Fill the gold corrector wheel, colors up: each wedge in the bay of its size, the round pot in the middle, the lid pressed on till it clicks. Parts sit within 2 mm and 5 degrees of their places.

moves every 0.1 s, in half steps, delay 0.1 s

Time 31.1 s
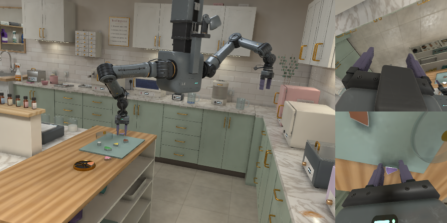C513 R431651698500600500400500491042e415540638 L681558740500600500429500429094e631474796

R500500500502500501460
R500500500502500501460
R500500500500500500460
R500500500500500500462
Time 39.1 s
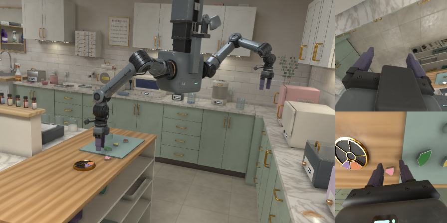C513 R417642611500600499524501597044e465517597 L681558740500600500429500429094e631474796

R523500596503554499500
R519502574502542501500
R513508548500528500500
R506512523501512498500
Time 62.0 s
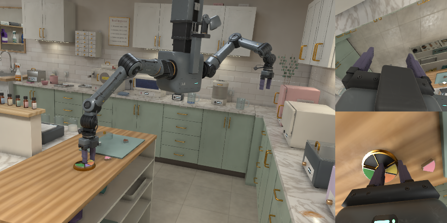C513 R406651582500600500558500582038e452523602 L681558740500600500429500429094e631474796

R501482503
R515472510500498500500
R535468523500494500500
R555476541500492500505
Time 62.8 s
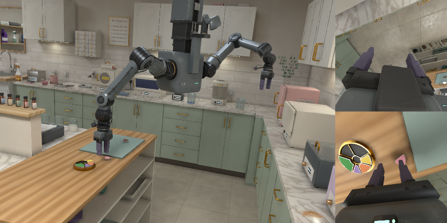C513 R426645598500600500549501587043e468513597 L681558740500600500429500429094e631474795

R522510519
R507510504501498498500
hold
hold
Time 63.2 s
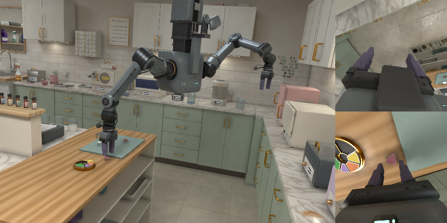C513 R428647599500600500548500588043e470514597 L681558740500600500429500429094e631474795

hold
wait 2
R502504501
R502508501
R502514501
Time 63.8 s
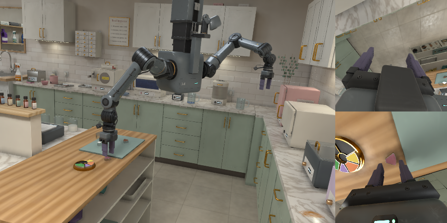C513 R428648599500600500548500588043e469515597 L681558740500600500429500429094e631474796

R500518500
R500520500
R500520500
R500516500
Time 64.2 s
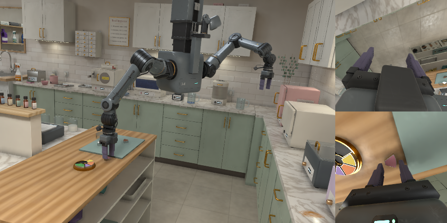C513 R428652599500600500548500588043e467518597 L681558740500600500429500429094e631474796

R500510500
R500504500
hold
hold
R500500500500500500460
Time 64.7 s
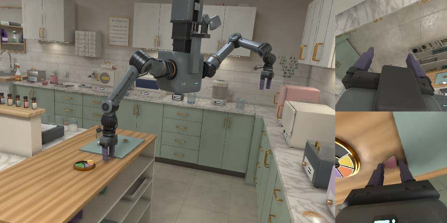C513 R428653599500600500548500588043e467518597 L681558740500600500429500429094e631474796

R500500500500500500460
R500500500500500500460
R500500500500500500462
hold
hold
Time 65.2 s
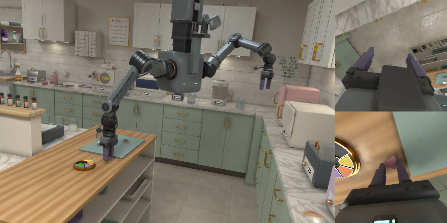C513 R428653599500600500548500588032e467518597 L681558740500600500429500429094e631474796

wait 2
R500488500
R498476499500498500500
R494462494500492500500
R490454493500482500500
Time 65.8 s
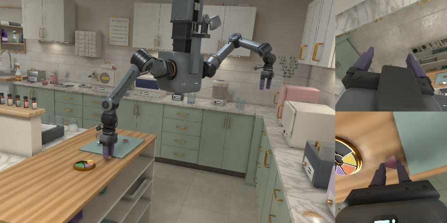C513 R427647598500600500544500590032e469515596 L681558740500600500429500429094e631474796

R480466487500464500500
R472484480500448500500
R464496478500436500500
R460500474500430500500
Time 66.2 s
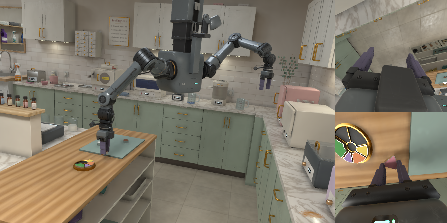C513 R422643595500600500510500600032e471517596 L681558740500600500429500429094e631474796

R460500474500430500500
R460500474500428500500
R460500474500428500500
R460500474498428499500
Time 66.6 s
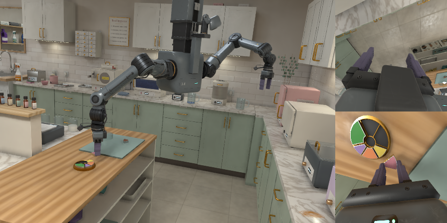C513 R413643589500600501456499590032e468523595 L681558740500600500429500429094e631474796

R460500474497428501500
R460500474499428502500
R462500473500430500500
R463500476500434500500
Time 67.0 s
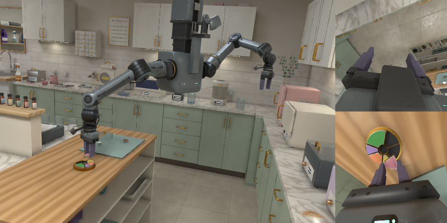C513 R403643582500600500412500548032e463530596 L681558740500600500429500429094e631474796

R465500477498440499500
R470500479498446499500
R475502484500456500500
R482504488500468500500
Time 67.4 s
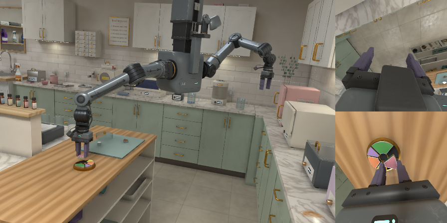C513 R397644578500600500401500512032e458535599 L681558740500600500429500429094e631474796

R489508492500480500500
R493510496500488500500
R496512498499494502500
R498512499
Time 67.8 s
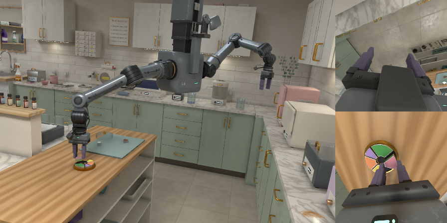C513 R395646577499600500400499503032e455537600 L681558740500600500429500429094e631474796

R501508498500498500500
R500504500
hold
hold
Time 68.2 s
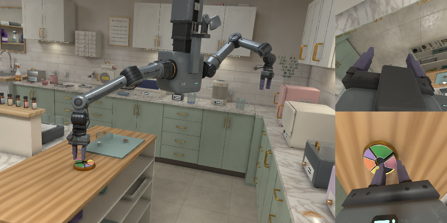C513 R395647577500600500400500503032e455538600 L681558740500600500429500429094e631474796

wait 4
R498502499500502500500
R499506497
R498508499500502500500
R500510500
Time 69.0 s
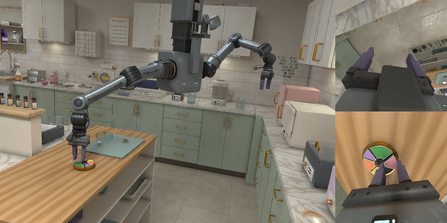C513 R395648577500600500400500504032e454538600 L681558740500600500429500429094e631474796

R499510502
R500510500
R500508500
R500508500
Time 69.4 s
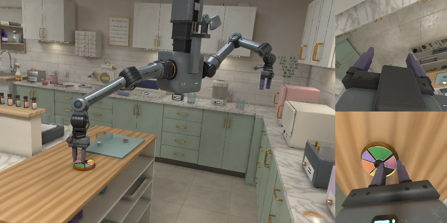C513 R395650577500600500400500504032e453539601 L681558740500600500429500429094e631474796

R500506500
R500504500
hold
R500502500
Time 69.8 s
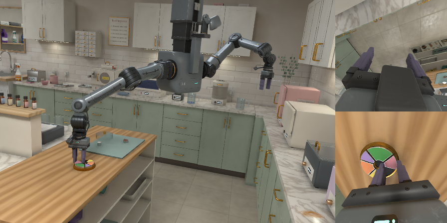C513 R395651577500600500400500504032e453540601 L681558740500600500429500429094e631474796

hold
hold
R500502500500500500510
R500502500500500500506
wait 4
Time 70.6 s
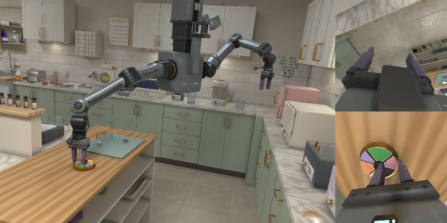C513 R395651577500600500400500504038e453540601 L681558740500600500429500429094e631474796

R500494500
R502482501
R508470511
R517458532500498500500
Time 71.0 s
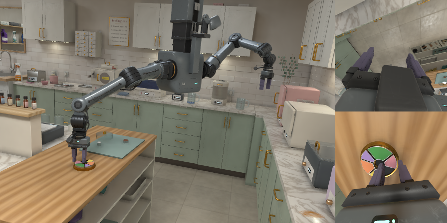C513 R396647578500600500400500504038e455538600 L681558740500600500429500429094e631474796

R527462555500496500505
R538478577500496500500
R547492594501496498500
R553498604501494498500
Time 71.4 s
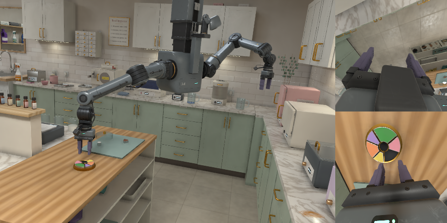C513 R402642591500600500400500501038e468535595 L681558740500600500429500429094e631474795

R553500608502494501500
R556502607503494499500
R555502604501494498500
R552500607501494498500
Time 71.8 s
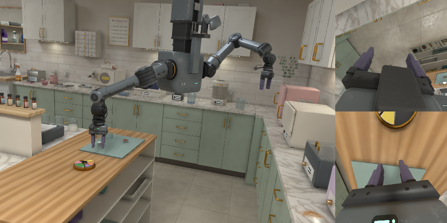C513 R415642615500600500400500497043e475536593 L681558740500600500429500429094e631474795

R554500606501494498500
R555502604500494500500
R554500606502494501500
R553500605503494499500
